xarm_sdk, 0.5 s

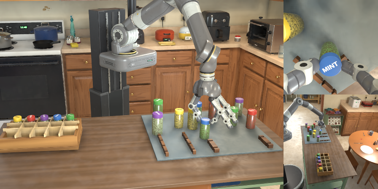R 696 -84 102, 4 1 -100, 97 22 4, 33, tips 0 -30 175, 30 116 164, 0 26 178, -30 116 164. Base. Camera 1414 -1100 660, -69 63 -35, 67 74 0
arm.set_servo_cartesian([696.1, -84.5, 102.1, 177.5, 0.0, 102.8])
arm.set_gripper_position(185)
arm.move_thumb(0.0, -30.1, 175.4)
arm.move_index(30.3, 116.0, 164.2)
arm.move_middle(0.0, 26.4, 177.6)
arm.move_ring(-30.3, 116.2, 163.9)
base.move(0.0, 0.0, 0.0)

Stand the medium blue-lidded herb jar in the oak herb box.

arm.set_servo_cartesian([674.1, -108.5, 182.4, 177.5, 0.0, 102.8])
arm.set_gripper_position(101)
arm.move_thumb(0.0, -14.3, 170.5)
arm.move_index(30.3, 101.2, 173.3)
arm.move_middle(0.0, 3.3, 169.6)
arm.move_ring(-30.3, 100.7, 174.1)
base.move(-0.1, 0.0, 0.0)
